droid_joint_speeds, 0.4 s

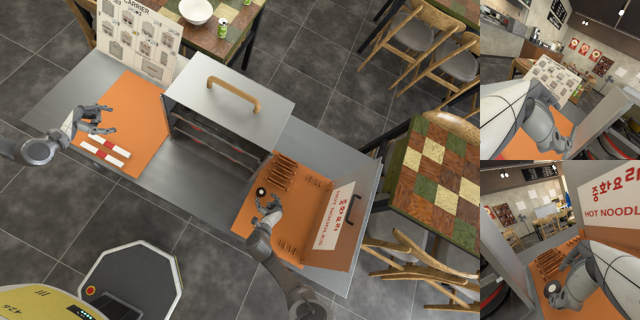R joints 71 67 -129 94 -34 -48 -141, 682 -365 84, 61 51 -60, 66 -75 3, 32, tips 13 18 134, 16 84 135, 7 47 80, -11 43 71. L joints 88 80 -131 130 -26 -59 -154, 605 259 277, 63 -63 -46, -71 -71 0, 40, tips 12 -12 134, 16 -90 136, 7 -47 80, -11 -43 71. Torso joints 805. Base. Camera 382 -204 1077, 37 1 -93, 44 -88 17

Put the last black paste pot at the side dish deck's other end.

[-0.11, -0.17, 0.04, -0.20, 0.00, 0.00, 0.06, 0.68, 0.000, 0.000, 0.000, 0.000, 0.000, 0.000, 0.000, 0.000, 0.000, 0.000, 0.000, 0.000, 0.00, 0.00, 0.00, 0.00, 0.00, 0.00, 0.00, 0.62, 0.000, 0.000, 0.000, 0.000, 0.000, 0.000, 0.000, 0.000, 0.000, 0.000, 0.000, 0.000, 0.000, 0.000, 0.000, 0.000]
